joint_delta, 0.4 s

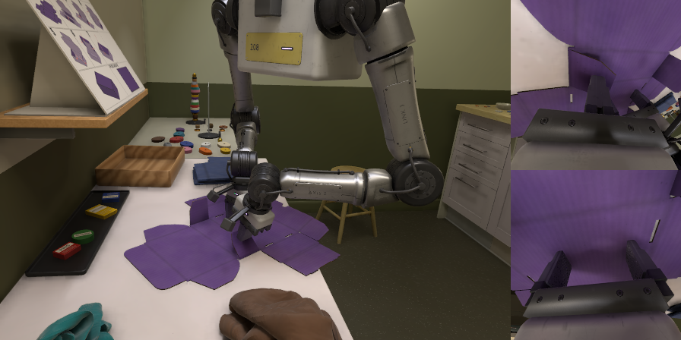R joints -23 16 -49 112 -7 -86 45, 116 -63 15, 0 0 -100, 11 -99 0, 90. L joints -16 21 -41 115 19 -74 47, 198 58 45, 2 -36 -93, 7 -93 37, 0. Torso joints 491. Base. Camera 703 710 507, -60 -73 -33, -78 62 4

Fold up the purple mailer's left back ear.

R502499500488501509500501 L519458470483406413533501 B500500500
